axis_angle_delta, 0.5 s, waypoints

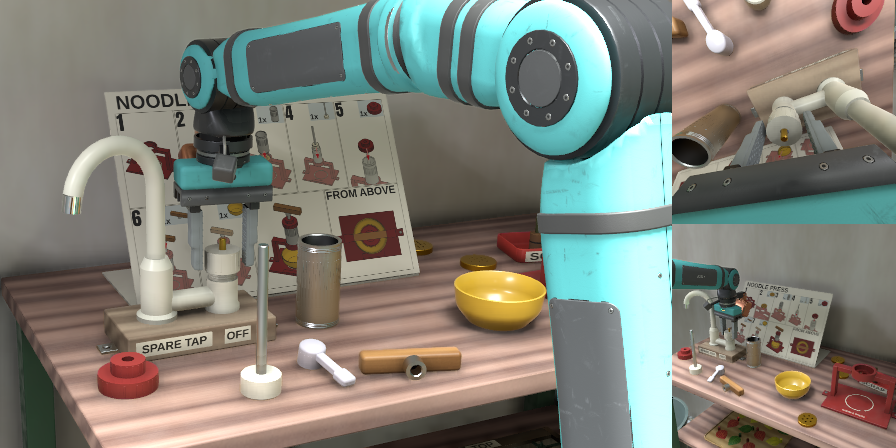R 731 -96 100, 0 0 -100, 41 91 0, 53. Camera -227 665 515, 68 -68 -29, -70 -72 4

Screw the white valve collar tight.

position: 0.1 -0.1 0.0; rotation: 0.00 0.00 1.00 60.7
